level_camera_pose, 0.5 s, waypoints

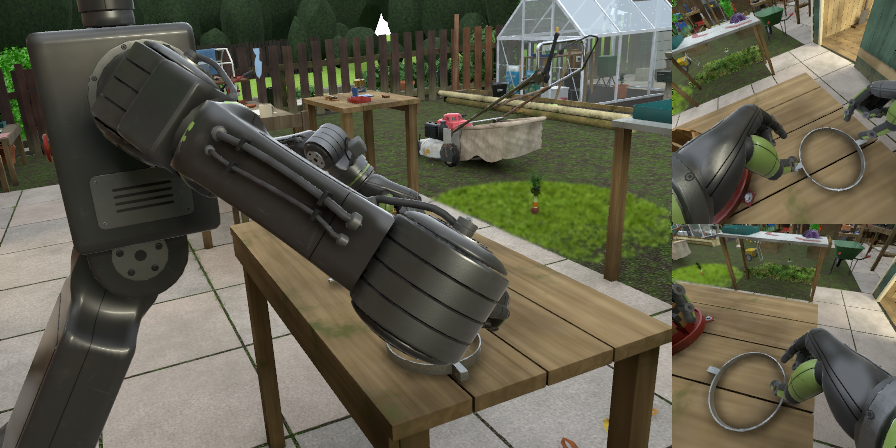R 160 437 800, -17 84 52, 95 0 31, 19, tips 15 23 124, 15 71 125, 6 43 74, -10 40 66, -22 39 59. L 97 374 946, 13 92 -38, -95 0 -31, 19, tips 15 -23 124, 15 -71 125, 6 -43 74, -10 -40 66, -21 -39 59. Base. Camera 1286, -2 32 95, 100 8 0
R540609450483584552595500531019t500500500i500500500m500500500r500500500l500500500 L524594487513592462405500469019t500500500i500500500m500500500r500500500l500500500 B500500500

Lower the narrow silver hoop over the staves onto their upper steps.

R538620442483582554595499531020l500500499 L524619487513591461405500469019
